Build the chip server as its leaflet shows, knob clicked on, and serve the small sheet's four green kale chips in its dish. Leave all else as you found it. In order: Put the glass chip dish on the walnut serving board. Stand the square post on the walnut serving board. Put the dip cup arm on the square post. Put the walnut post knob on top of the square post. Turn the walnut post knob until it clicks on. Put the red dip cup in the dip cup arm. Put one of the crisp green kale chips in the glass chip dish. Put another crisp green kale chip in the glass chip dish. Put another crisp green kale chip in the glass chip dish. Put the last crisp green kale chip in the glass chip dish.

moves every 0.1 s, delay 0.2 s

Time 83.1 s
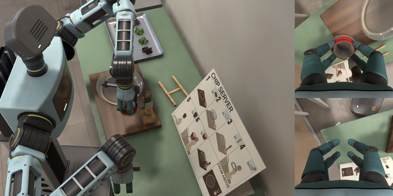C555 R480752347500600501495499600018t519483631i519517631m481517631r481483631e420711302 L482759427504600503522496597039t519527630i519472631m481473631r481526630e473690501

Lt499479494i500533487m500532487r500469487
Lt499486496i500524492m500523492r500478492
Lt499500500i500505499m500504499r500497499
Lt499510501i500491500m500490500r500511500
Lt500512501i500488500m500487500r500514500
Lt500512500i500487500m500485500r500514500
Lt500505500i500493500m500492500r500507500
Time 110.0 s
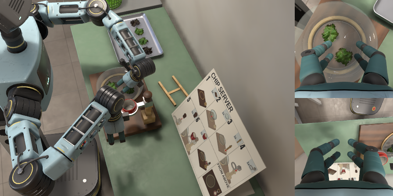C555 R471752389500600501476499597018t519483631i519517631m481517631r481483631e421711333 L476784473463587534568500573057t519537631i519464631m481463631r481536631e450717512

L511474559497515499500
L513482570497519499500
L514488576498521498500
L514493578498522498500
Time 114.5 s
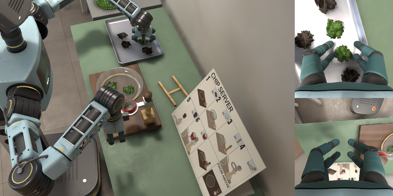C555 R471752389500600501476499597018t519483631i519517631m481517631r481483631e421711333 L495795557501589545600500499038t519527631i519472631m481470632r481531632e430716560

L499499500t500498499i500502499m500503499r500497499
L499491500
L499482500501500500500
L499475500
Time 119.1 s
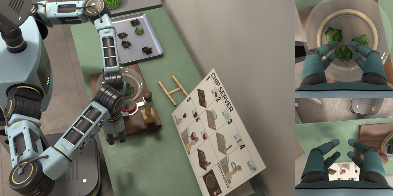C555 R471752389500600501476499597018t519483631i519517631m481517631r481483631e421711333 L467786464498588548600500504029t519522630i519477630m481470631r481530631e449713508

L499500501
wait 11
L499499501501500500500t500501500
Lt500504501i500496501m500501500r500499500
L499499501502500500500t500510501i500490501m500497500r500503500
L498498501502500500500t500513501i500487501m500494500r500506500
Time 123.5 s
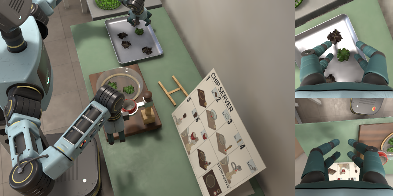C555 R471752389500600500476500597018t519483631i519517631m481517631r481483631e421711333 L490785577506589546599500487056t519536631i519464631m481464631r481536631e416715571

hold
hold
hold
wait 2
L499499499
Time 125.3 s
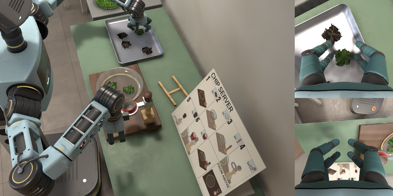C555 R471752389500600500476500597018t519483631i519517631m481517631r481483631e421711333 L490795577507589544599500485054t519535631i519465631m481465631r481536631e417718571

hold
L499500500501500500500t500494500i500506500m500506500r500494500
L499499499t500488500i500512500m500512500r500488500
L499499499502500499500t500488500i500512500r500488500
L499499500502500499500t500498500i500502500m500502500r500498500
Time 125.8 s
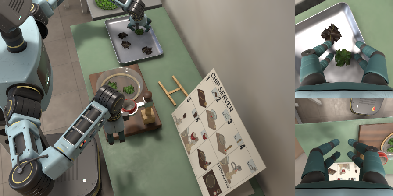C555 R471752389500600500476500597018t519483631i519517631m481517631r481483631e421711333 L490795577507589545599500485049t519533631i519467631m481466631r481534631e417718571

L499500500502500499500i500499499m500501499r500499499
L499498500502500500500
L499490500e499502501
L499481500e497500502
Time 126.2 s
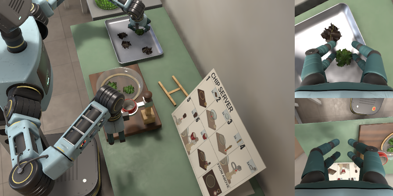C555 R471752389500600500476500597018t519483631i519517631m481517631r481483631e421711333 L490794577507588546599500485037t519527631i519473631m481470631r481530632e417718571

L499475500
L499474500
L499481500
L499488500
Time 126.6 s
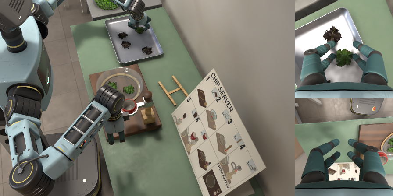C555 R471752389500600500476500597018t519483631i519517631m481517631r481483631e421711333 L490789577507588547599500485040t519528631i519472630m481470631r481530631e416718572

hold
hold
hold
hold
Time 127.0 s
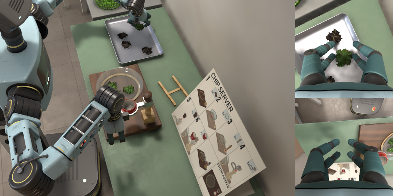C555 R471752389500600500476500597018t519483631i519517631m481517631r481483631e421711333 L490786577507588547599500485040t519528631i519472630m481470631r481530631e415717572

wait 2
L497494492
L496487482
L493480465
L490477449500501500500
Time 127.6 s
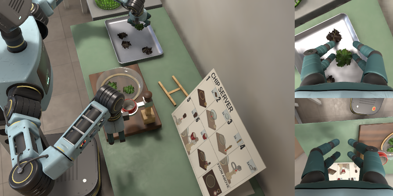C555 R471752389500600500476500597018t519483631i519517631m481517631r481483631e421711333 L490785576507588547599500485040t519528631i519472630m481470631r481530631e415717572

L487476436
L485478429500502500500
L485479425e521485483
L485482423500502500500
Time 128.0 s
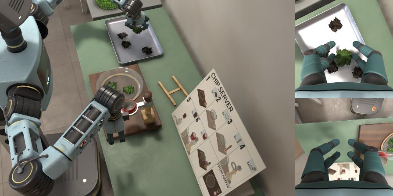C555 R471752389500600500476500597018t519483631i519517631m481517631r481483631e421711333 L487778558508588547599499484040t519528631i519472630m481470631r481530631e417714570

L484484421500502501500
L484486421
L484488420500502501500
L484491420
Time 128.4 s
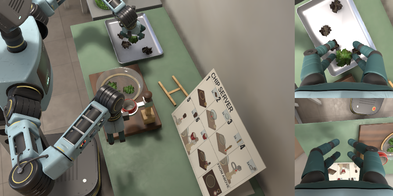C555 R471752389500600500476500597018t519483631i519517631m481517631r481483631e421711333 L482772535510587548598499482040t519528631i519472630m481470631r481530631e425709563

L483494420499502501500e536492454
L483498420499502501500e535494450
L483504421
L484511424499502500500e530497443
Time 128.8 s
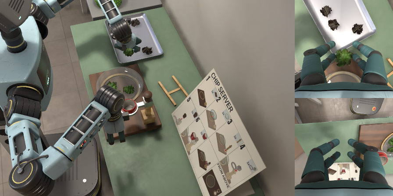C555 R471752389500600500476500597018t519483631i519517631m481517631r481483631e421711333 L478770514510587548598500480040t519528631i519472630m481470631r481530631e433707554

L487521437e524498447
L490529453e518502457
L493532472e513509471
L495531486
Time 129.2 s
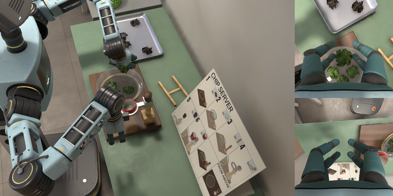C555 R471752389500600500476500597018t519483631i519517631m481517631r481483631e421711333 L474774492511587547598500478040t519528631i519472630m481470631r481530631e443706538

L497528495
L498524499
L498517500
hold
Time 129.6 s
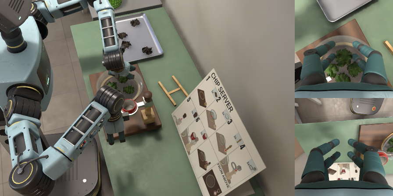C555 R471752389500600500476500597018t519483631i519517631m481517631r481483631e421711333 L473783487511588547598500478040t519528631i519472630m481470631r481530631e446709530

hold
hold
L499500501500500500500
hold
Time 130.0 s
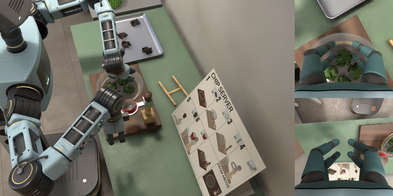C555 R471752389500600501476499597018t519483631i519517631m481517631r481483631e421711333 L473786486511588547598499478039t519528631i519472630m481470631r481530631e447711530

hold
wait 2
L499500502
hold
hold
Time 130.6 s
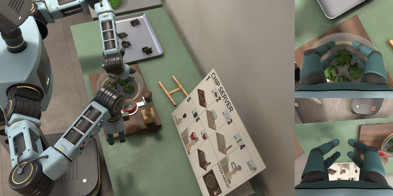C555 R471752389500600501476499597018t519483631i519517631m481517631r481483631e421711333 L473786486511588547598500478039t519528631i519472630m481470631r481530631e447711529

L499500502
hold
hold
L499500502501500500500m500501500
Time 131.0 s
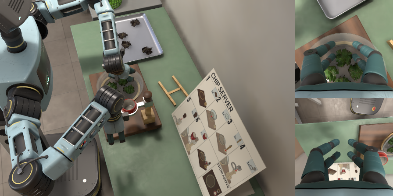C555 R471752389500600501476499597018t519483631i519517631m481517631r481483631e421711333 L473786487511588547598499478039t518528631i519472630m481470631r481530631e446711530

Lr500499500
L499500501502500500500i500499500m500499500r500501500
L499498501t500503500i500497500m500497500r500503500
L499492501t500505500i500495500m500495500r500505500
L499482501t500509500i500494500m500494500r500506500
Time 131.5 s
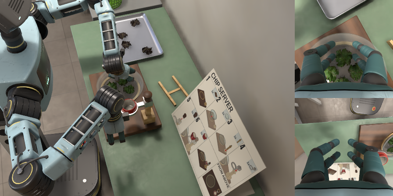C555 R471752389500600501476499597018t519483631i519517631m481517631r481483631e421711333 L473786487511587548597500478039t518528631i519472630m481469631r481531631e447711529

L499469501m500497500r500503500
L499457500t500503500i500496501
L499446501e489468502
L499440501e486462500
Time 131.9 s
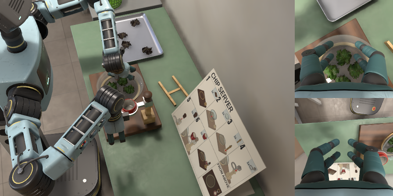C555 R471752389500600501476499597018t519483631i519517631m481517631r481483631e421711333 L473781487511587549598500478053t518536631i519467630m481465631r481535631e446707530

L499440501e483459498
L499444500e482460496
L499455501e485468495
L499466501
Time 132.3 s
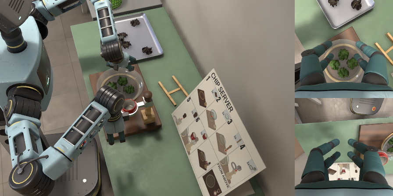C555 R471752389500600501476499597018t519483631i519517631m481517631r481483631e421711333 L473763487511587548597500478055t518535631i519465631m481465631r481535631e441695530

L498480501
hold
L499496501
hold
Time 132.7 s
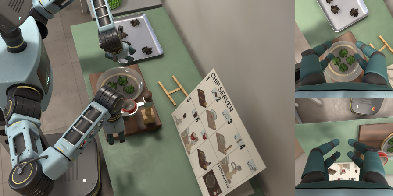C555 R471752389500600501476499597018t519483631i519517631m481517631r481483631e421711333 L473754487511587549597500478055t518535631i519465631m481465631r481535631e438690530

hold
hold
hold
hold
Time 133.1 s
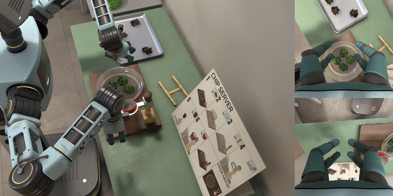C555 R471752389500600501476499597018t519483631i519517631m481517631r481483631e421711333 L473753487511587549598500478055t518535631i519465631m481465631r481535631e438690529

hold
hold
hold
hold
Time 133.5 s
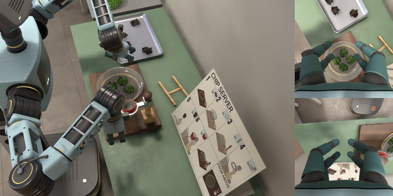C555 R471752389500600501476499597018t519483631i519517631m481517631r481483631e421711333 L473753487511587549598500478055t518535631i519465631m481465631r481535631e438690529

hold
hold
hold
hold
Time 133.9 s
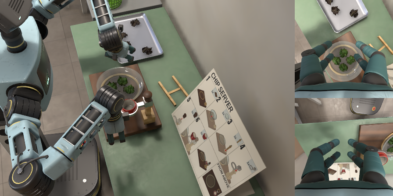C555 R471752389500600501476499597018t519483631i519517631m481517631r481483631e421711333 L473753487511587549598500478055t518535631i519465631m481465631r481535631e438690529

done
